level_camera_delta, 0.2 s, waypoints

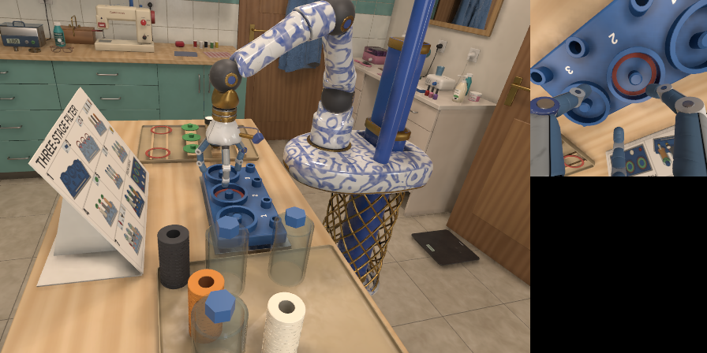R -73 458 827, 0 100 0, -73 0 -69, 88, tips 0 -52 147, 45 26 147, -45 26 147. Base. Camera 552, 4 49 87, 100 -9 0

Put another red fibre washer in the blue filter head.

R407508647500499499501t500500500i500500500m499501500 B500499500
